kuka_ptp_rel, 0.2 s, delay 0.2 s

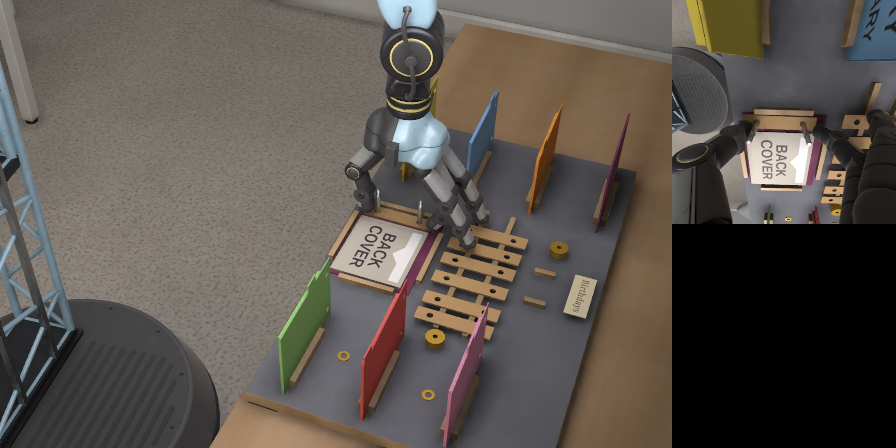R joints -12 73 -3 99 1 9 18, 646 87 47, -1 -4 -100, 99 -13 0, 81, tips 0 -54 176, 30 111 167, 0 50 178, -30 111 167. Torso joints 852. Camera 867 -978 1002, -21 71 -67, 96 28 -1

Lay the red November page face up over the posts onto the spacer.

PTP_REL {A1 -0.04, A2 -1.56, A3 -0.03, A4 1.19, A5 0.00, A6 0.35, A7 -0.04}
GRIP(89.5)
SET_index({index_x 0.0, index_y 1.7, index_z -2.5})
SET_ring({ring_x 0.0, ring_y 1.7, ring_z -2.5})
